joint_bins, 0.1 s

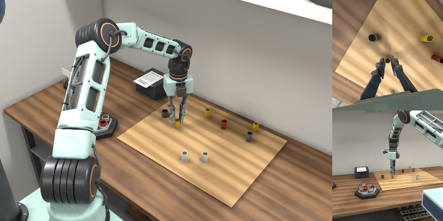R joints -37 52 -37 80 34 59 -61, 599 144 58, 0 0 -100, 81 -58 0, 20. Torso joints 297. Base. Camera -261 -518 907, 61 51 -60, 65 -76 1

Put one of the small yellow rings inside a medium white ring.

125 125 124 128 128 132 132 28 128 128 128 128
